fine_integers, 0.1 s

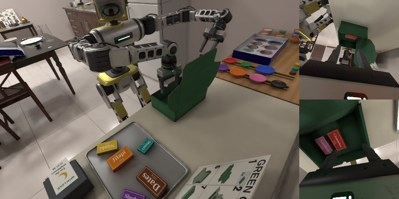R 412 33 131, 1 1 -100, -16 -99 -1, 80. L 403 339 218, 0 -71 -70, 100 -1 0, 50. Base. Camera 864 -435 604, -62 45 -64, 65 75 -10
41187,3344,13131,-31253,2554,-146,8043,40333,33862,21760,17636,17512,-7340,5014,0,0,0

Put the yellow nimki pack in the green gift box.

40594,-2053,13094,-30731,6515,-63,8043,40333,33854,21801,17644,17517,-7327,5014,-2,-9,-4
